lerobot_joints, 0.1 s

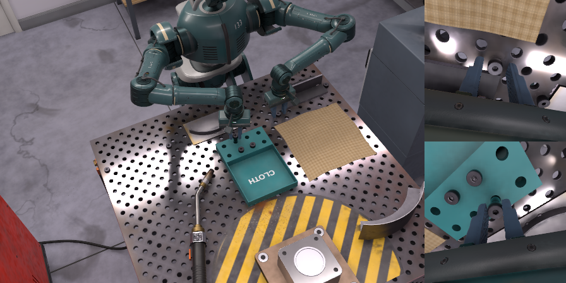R joints 107 32 -106 105 -77 80 -85, 430 -104 925, -1 -1 -100, -42 -91 1, 21. L joints 97 38 -104 121 -90 79 -97, 362 115 869, -1 -1 -100, 1 -100 1, 34. Torso joints 332. Base. Camera 1464 -525 2322, -59 19 -79, 40 92 -8
{"right_j1.pos": 107.2, "right_j2.pos": 31.5, "right_j3.pos": -106.3, "right_j4.pos": 105.2, "right_j5.pos": -77.5, "right_j6.pos": 80.1, "right_j7.pos": -85.0, "right_grip.pos": 19, "left_j1.pos": 97.0, "left_j2.pos": 38.2, "left_j3.pos": -103.7, "left_j4.pos": 121.4, "left_j5.pos": -89.7, "left_j6.pos": 78.9, "left_j7.pos": -97.0, "left_grip.pos": 31, "t1.pos": 332.4, "forward.pos": 0.0, "left.pos": 0.0, "turn_left.pos": 0.0}

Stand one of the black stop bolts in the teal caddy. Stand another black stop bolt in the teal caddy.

{"right_j1.pos": 106.7, "right_j2.pos": 31.5, "right_j3.pos": -106.6, "right_j4.pos": 105.5, "right_j5.pos": -78.0, "right_j6.pos": 79.6, "right_j7.pos": -84.7, "right_grip.pos": 13, "left_j1.pos": 96.2, "left_j2.pos": 38.1, "left_j3.pos": -104.1, "left_j4.pos": 121.0, "left_j5.pos": -90.4, "left_j6.pos": 78.5, "left_j7.pos": -97.2, "left_grip.pos": 14, "t1.pos": 332.5, "forward.pos": -0.2, "left.pos": -0.1, "turn_left.pos": 0.0}
